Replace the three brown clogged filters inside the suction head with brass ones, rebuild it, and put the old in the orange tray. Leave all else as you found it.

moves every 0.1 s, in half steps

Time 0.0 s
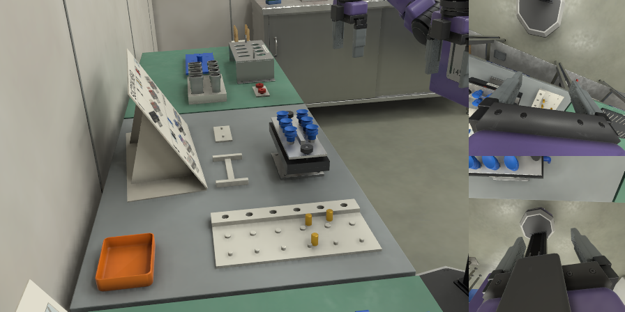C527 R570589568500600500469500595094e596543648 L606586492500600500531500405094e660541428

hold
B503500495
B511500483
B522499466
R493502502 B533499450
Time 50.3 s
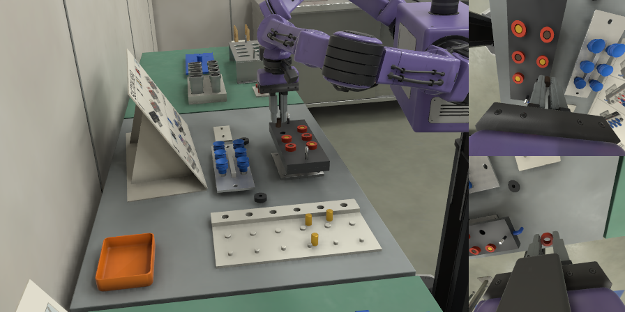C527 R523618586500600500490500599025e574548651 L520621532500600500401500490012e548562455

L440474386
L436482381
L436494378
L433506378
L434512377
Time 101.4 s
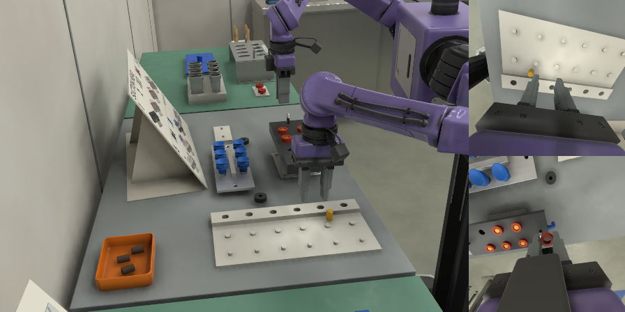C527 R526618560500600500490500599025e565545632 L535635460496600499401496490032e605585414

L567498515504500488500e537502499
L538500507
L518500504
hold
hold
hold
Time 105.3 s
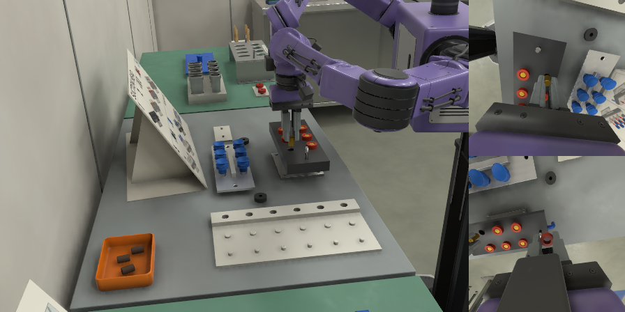C527 R526618560500600500490500599025e565545632 L527627515500600500400500490012e558574436

hold
hold
L500500500
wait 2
L500504500
L500508500
L500512500
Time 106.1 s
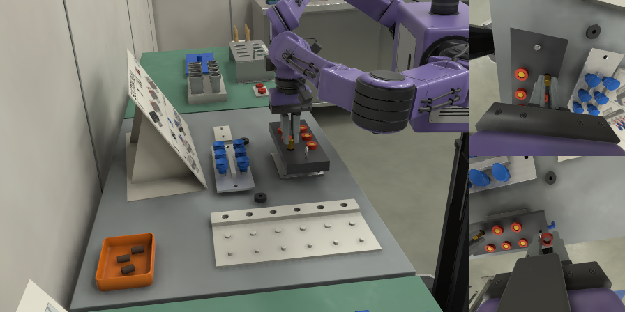C527 R526618560500600500490500599025e565545632 L526629515500600500401500490012e557576437

L500514500
L500514500
L500516500
L500516500
L500512500
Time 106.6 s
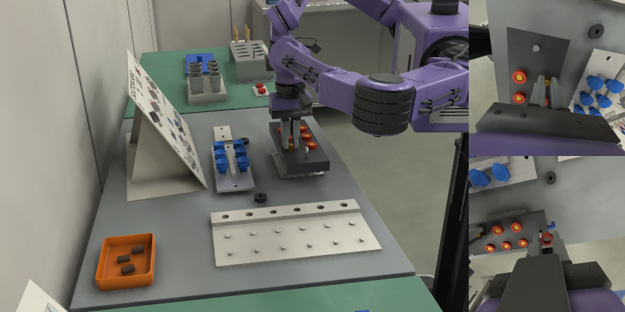C527 R526618560500600500490500599025e565545632 L526632515500600500401500490012e557577437

L500508500
hold
hold
hold
hold
L500502500500500500516
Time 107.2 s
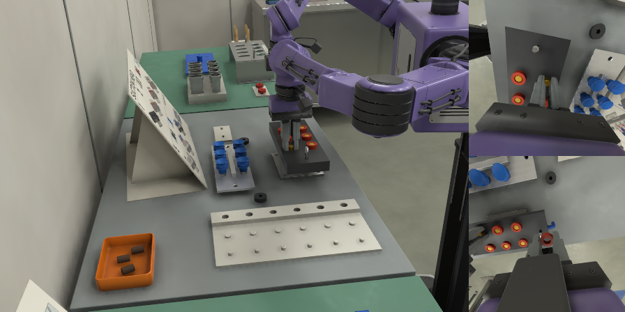C527 R526618560500600500490500599025e565545632 L526633515500600500401500490012e557577437

hold
hold
hold
L502494501
L502470501
R500500497 L501444498
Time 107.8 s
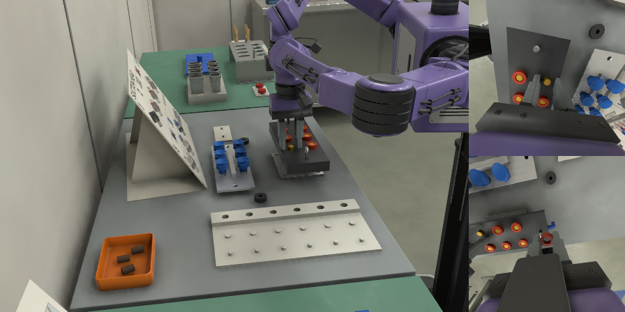C527 R526618560500600500490500599025e565545632 L526630515500600500401500490028e557577437

R502500478 L501436483
R500502454 L501446463
R502504420e478504434 L497458433
R501506396e474508413 L491464409
R503508380e475512399 L480476390
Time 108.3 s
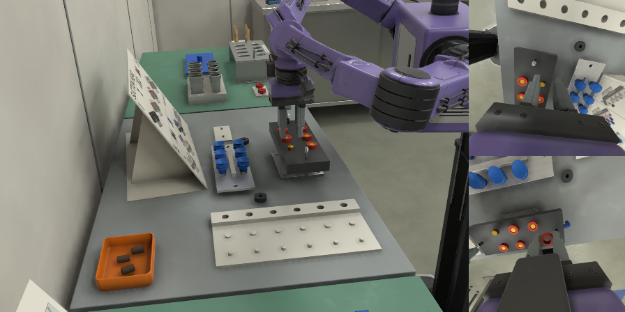C527 R526619546500600501490499599025e562546622 L526619504500600500401500490028e564573431

R502506374e480514390 L471486382
R504506373e487518385 L465494380
R502510374e492524384 L463496382
R503524387e496532395 L465498386
R502540407 L468500396
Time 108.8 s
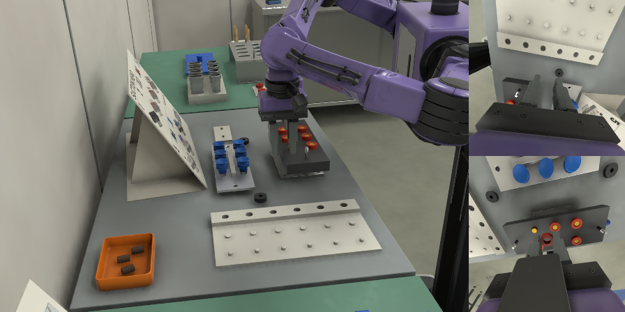C527 R527622520501600501490499599025e559550598 L518618478500600501400500490028e578575421

R503548441 L473500418
R501546473 L482498442
R499530494 L491498470
L494498488
hold
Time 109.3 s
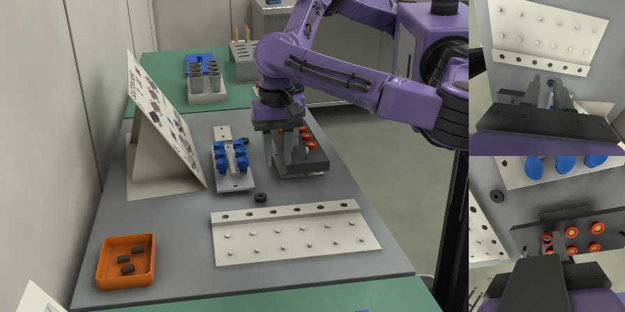C527 R527629515500600500490500599025e559555590 L515618468500600500401500490028e582576419

hold
hold
R500504500
R499508502
R500514500
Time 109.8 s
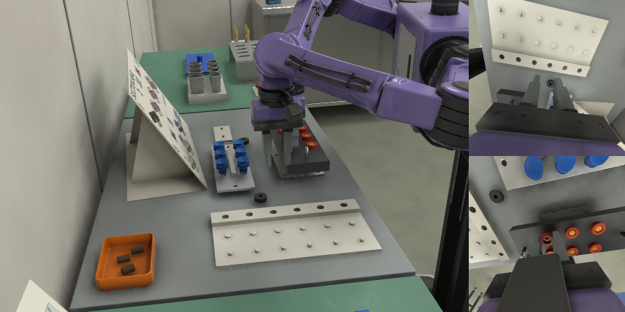C527 R527630515500600500490500599025e558555590 L515618468500600500401500490028e582576419

R500514500
R500514500
R500514500
R500510500
hold
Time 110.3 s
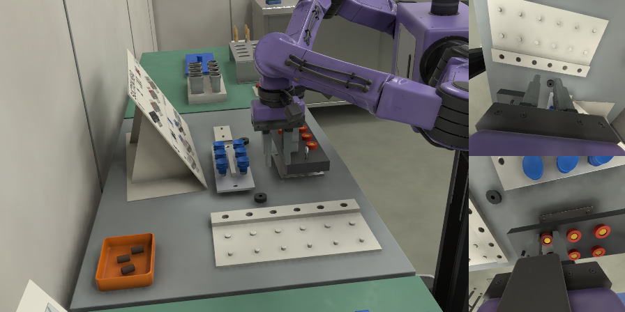C527 R527633514500600500490500599025e558556590 L515618468500600500401500490028e582576419

hold
hold
R502500501500500500511
hold
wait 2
R499492502
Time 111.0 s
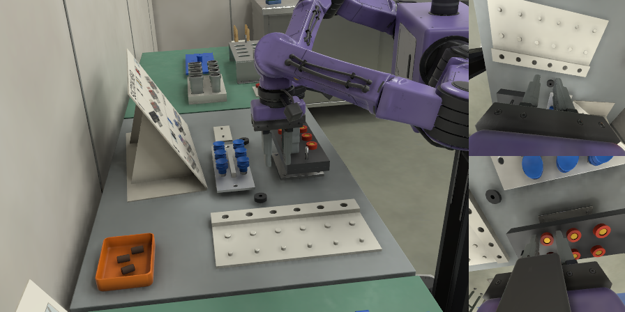C527 R527633515500600500490500599036e558556590 L515618468500600500401500490028e582576419

R499480502
R500464500e502490504 L497502510
R500454500 L488508528
R500452510 L475514557500500500540
R496456528 L463522583500500500540
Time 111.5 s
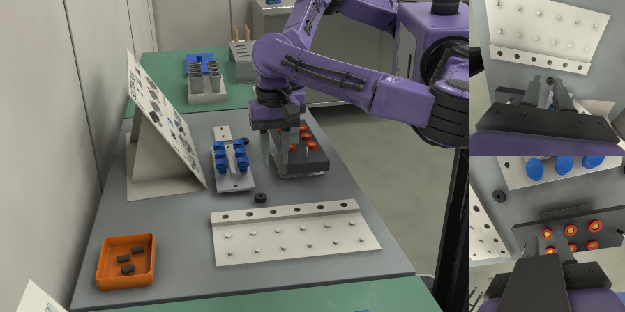C527 R527626515500600500490500599036e559554591 L513619472500600500401500490040e579575421

R495462555 L453526601500500500540
R493466583e499472578 L450530611500500500526
R494472607498500499510e500474600 L448530614
R494482620e503480612 L448530617
R495492626501500498500e510484613 L447530616
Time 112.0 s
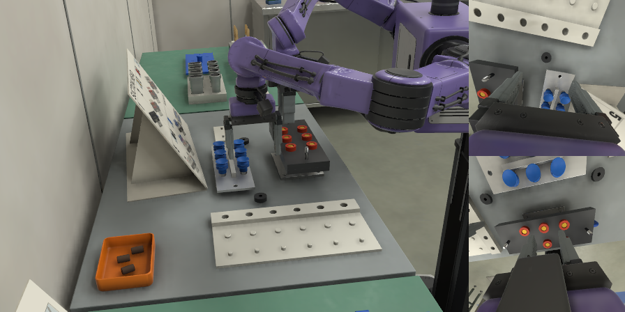C527 R525619532500600499490501599046e559547608 L503625495501600500401501490094e560573434

R495498629e516490612 L447532616
R495500629e523496610 L450532611
R495500629e528500609 L451528607
R497500630e534504606 L459524590
R497500630e539508602 L468518569
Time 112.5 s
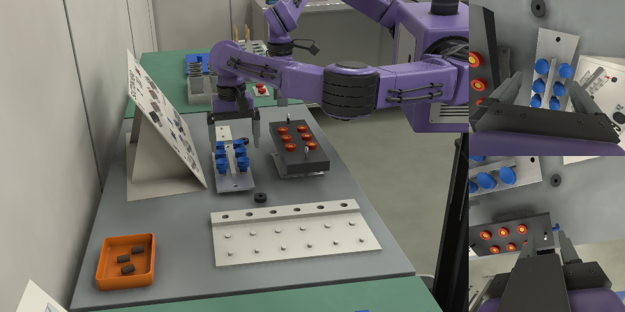C527 R524618560500600499490501599046e564546632 L492632518501600500401501490094e545575454

R496500627e542512595 L481512544
R495500619e544514586 L490504523
R496500599e539514569
R496500576
R497500549
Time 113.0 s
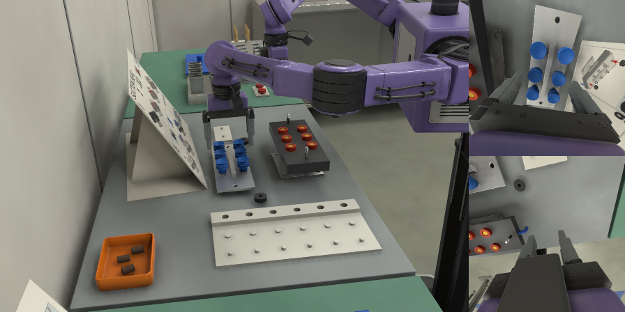C527 R523618583500600499490501599046e573549650 L490633524500600500401500490094e543576460

hold
R501500508
hold
hold
R500500500
L500512500
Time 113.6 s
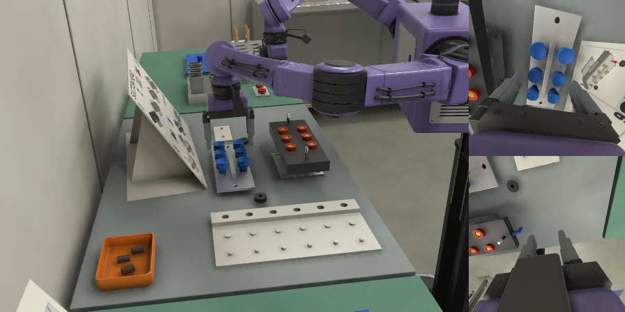C527 R523618586500600500490500599046e575549652 L489633524500600500401500490094e543576459

L501534498
L501556498
L501570498
L500568500
L500560500
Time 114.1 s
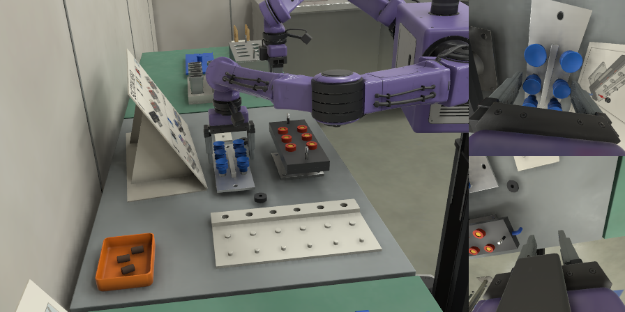C527 R523618586500600500490500599046e575549651 L490644524500600500401500490094e542581459

L500542500
hold
hold
L500500500
L500500500500500500481
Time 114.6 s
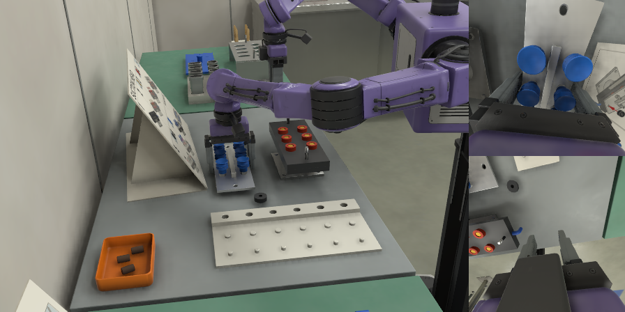C527 R523618586500600500490500599046e574549651 L490649524500600500401500490094e542584460

hold
hold
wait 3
L500474500
L500446500
L500404500
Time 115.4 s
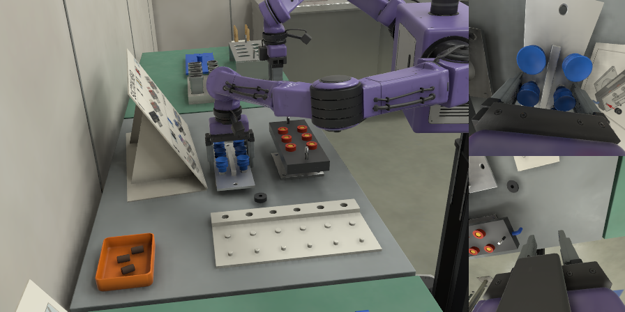C527 R523618586500600500490500599046e575549651 L489647524500600500401500490090e542583460

L509376502
L529366505
L558378507e515450478
L594416510
L621452512
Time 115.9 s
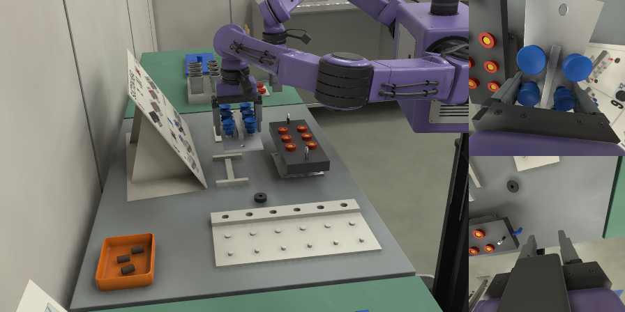C527 R523618587500600500490500599046e574549651 L497623525500600500401500490090e545572456

L640480514
L643490513500500497500
L634498514
L618506512
L582518509
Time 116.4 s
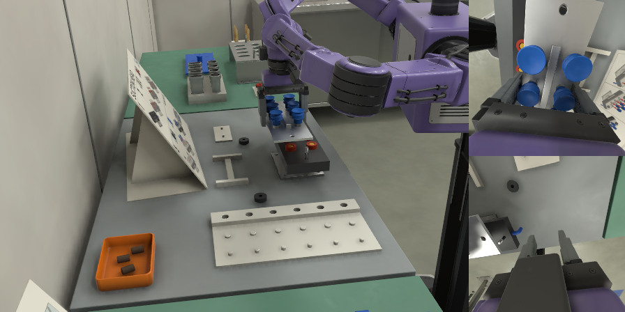C527 R523618586500600500490500599046e575549651 L526621528500600500401500490090e549572448

L548528504
L519524502
L507512501
hold
hold
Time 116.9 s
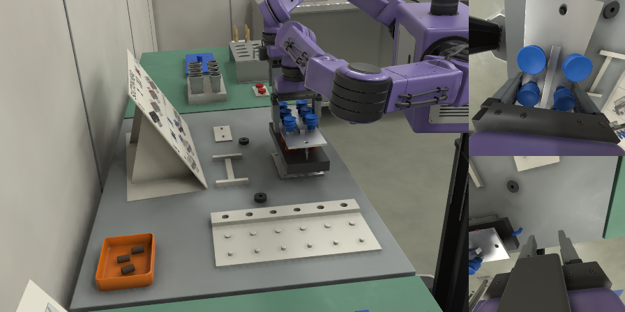C527 R523618586500600500490500599046e574549651 L531625528501600500401501490090e550574446

hold
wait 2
L502498501
L502502501
L502506501
L501510498
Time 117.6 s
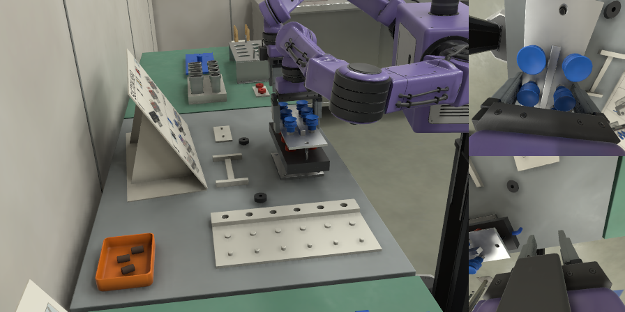C527 R523618586500600500490500599046e574549651 L532626528501600500401501490090e550575447

L501510498
L501510498
L500510500
L502510501
L502510501
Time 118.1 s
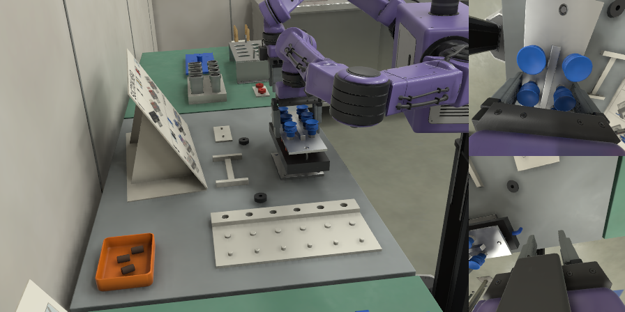C527 R523618586500600500490500599046e575549651 L532629528501600500401501490090e550576446

L502508501
L500508500
L500508500
L500508500
hold
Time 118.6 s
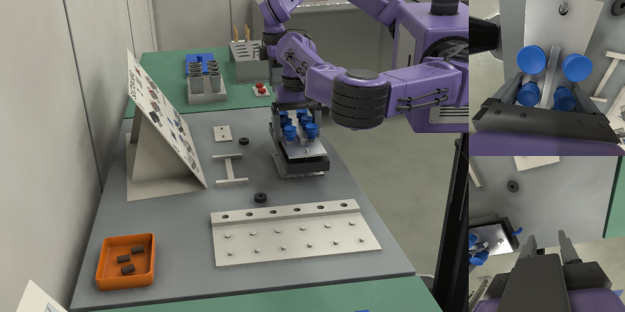C527 R523618586500600500490500599046e575549651 L532632528501600500401501490090e549577446

hold
L503502500500500500510
hold
hold
L500500500
L500498500
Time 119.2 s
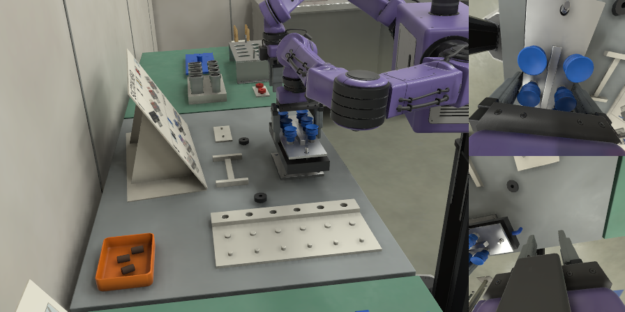C527 R523618586500600500490500599046e574549651 L532632528500600500401500490094e550578446

L500486500
L500472500
L500458500
L500452497
L502454481
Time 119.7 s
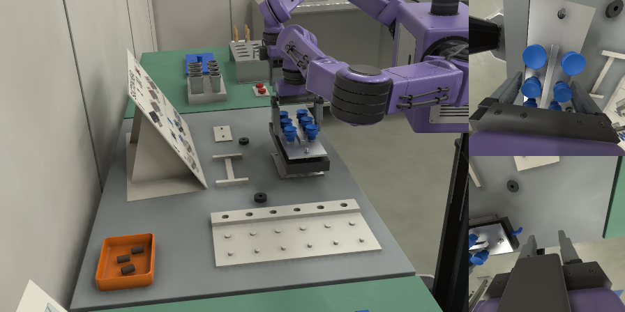C527 R523618586500600500490500599046e574549651 L532626528500600500401500490094e550575446

R498502499500498500500 L504456460
R487512487500484500500 L506454431
R473522473500468500500 L505450407
R457534461500452500500 L500456388
R451540456500446500500e450540460 L489472379498502499500
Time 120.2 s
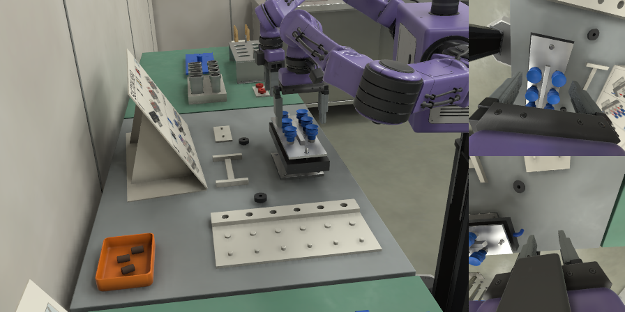C527 R519621583500600500475500597046e570552648 L533616514500600501401500490094e560571435

R446542455500442500500e449548457 L471492382498506499500
R446544455500442500500e451552456 L454508394498514499466
R446544455499440502500 L432522415498526499500
R446544455499440502500 L416534436499536502500
R446544455499440502500 L408550452499542502500
